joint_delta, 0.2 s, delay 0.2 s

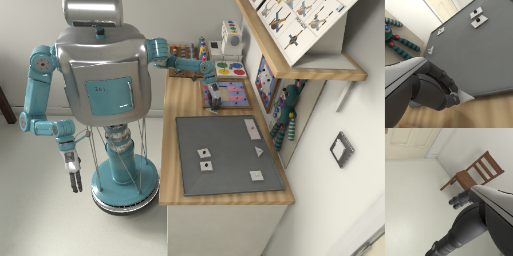R joints 12 26 -26 127 5 -88 36, 422 -185 46, 0 0 -100, 100 0 0, 96, tips 15 -12 123, 21 106 124, 4 106 125. L joints -47 8 71 126 71 -68 -29, 120 530 71, 0 -1 -100, -96 -27 0, 6, tips 15 -36 125, 24 -57 126, 6 -58 126. Torso joints 313. Base. Camera 1211 4 986, -69 26 -67, 30 95 6

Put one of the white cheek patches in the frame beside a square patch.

R501500500503501497500500 L520399550549328513747494t499493498i499503499m500503499 T499 B500500500
